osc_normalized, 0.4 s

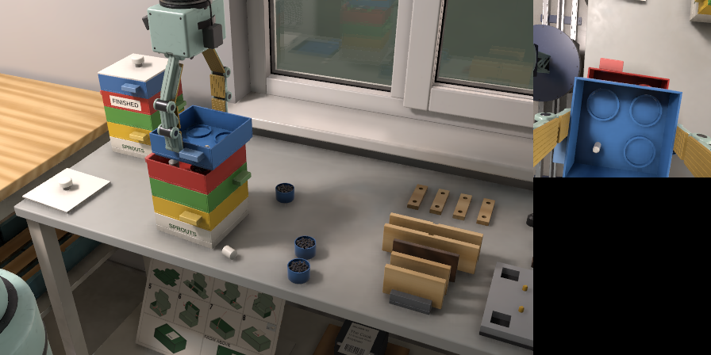R 530 -128 226, 0 0 -100, 100 -5 0, 139. Base. Camera -321 -714 739, 76 39 -52, 44 -90 -3

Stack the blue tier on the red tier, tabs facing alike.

[0.008, 0.087, -0.049, 0.005, -0.001, -0.002, -0.54, 0.000, 0.000, 0.000]
